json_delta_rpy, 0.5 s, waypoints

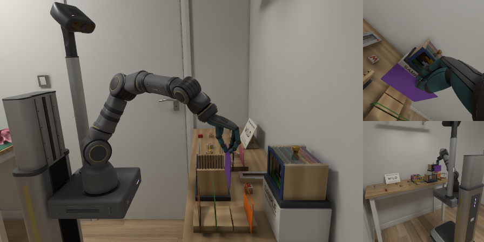R 545 -158 1027, 5 -3 -100, 99 -9 6, 0, tips 13 32 104, 20 43 105, 5 45 105. Base. Camera 465 -865 1296, -8 97 -24, 100 7 -5

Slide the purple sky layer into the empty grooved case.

{"arm": {"position": {"x": 1.2, "y": 144.9, "z": 5.9}, "rotation": {"roll": -0.2, "pitch": 0.0, "yaw": -0.6}, "thumb": {"thumb_x": 0.2, "thumb_y": 1.5, "thumb_z": -0.4}, "index": {"index_x": -0.4, "index_y": -1.0, "index_z": 0.0}, "middle": {"middle_x": -0.1, "middle_y": -0.1, "middle_z": -0.5}}}
